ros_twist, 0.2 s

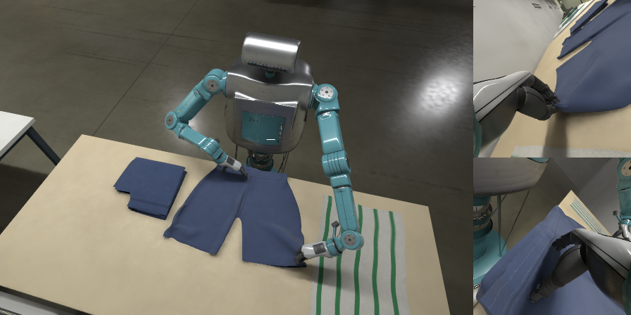R 300 -99 835, 0 1 -100, 6 100 1, 96, tips 15 -12 123, 21 106 124, 4 106 125. L 645 260 867, 10 -23 -97, -38 89 -25, 0, tips 9 -44 122, 21 -51 124, 3 -57 125. Base. Camera 1018 78 1951, -59 -13 -80, -23 97 1

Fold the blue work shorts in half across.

right_twist: {linear: {x: -0.007, y: 0.002, z: -0.001}, angular: {x: 0.00, y: 0.00, z: 0.00}}
right_gripper: {position: 0.096}
right_thumb: {thumb_x: 0.000, thumb_y: 0.000, thumb_z: 0.000}
right_index: {index_x: 0.000, index_y: 0.000, index_z: 0.000}
right_middle: {middle_x: 0.000, middle_y: 0.000, middle_z: 0.000}
left_twist: {linear: {x: 0.000, y: 0.002, z: 0.000}, angular: {x: 0.00, y: 0.00, z: 0.00}}
left_gripper: {position: 0.000}
left_thumb: {thumb_x: 0.000, thumb_y: 0.000, thumb_z: 0.000}
left_index: {index_x: 0.000, index_y: 0.000, index_z: 0.000}
left_middle: {middle_x: 0.000, middle_y: 0.000, middle_z: 0.000}
cmd_vel: {linear: {x: 0.000, y: 0.000}, angular: {z: 0.00}}
